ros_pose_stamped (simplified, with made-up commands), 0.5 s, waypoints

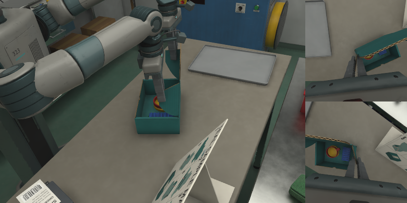R 678 -126 1036, 7 5 -100, 14 -99 -4, 10. L 677 124 1037, 8 -5 -100, -16 -99 4, 8. Base. Camera 859 -786 1580, -24 73 -64, 97 23 -10
right_pose: {position: {x: 0.6781, y: -0.1260, z: 1.0358}, orientation: {x: -0.997, y: -0.068, z: -0.036, w: 0.022}}
right_gripper: {position: 0.0101}
left_pose: {position: {x: 0.6773, y: 0.1238, z: 1.0369}, orientation: {x: 0.996, y: -0.080, z: 0.040, w: 0.022}}
left_gripper: {position: 0.0084}
base: {forward: 0.0000, left: 0.0000, turn_left: 0.000}

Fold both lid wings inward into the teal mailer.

right_pose: {position: {x: 0.6733, y: -0.0998, z: 1.0365}, orientation: {x: -0.996, y: 0.091, z: -0.017, w: -0.002}}
right_gripper: {position: 0.0068}
left_pose: {position: {x: 0.6719, y: 0.0977, z: 1.0373}, orientation: {x: 0.995, y: 0.093, z: 0.018, w: 0.001}}
left_gripper: {position: 0.0056}
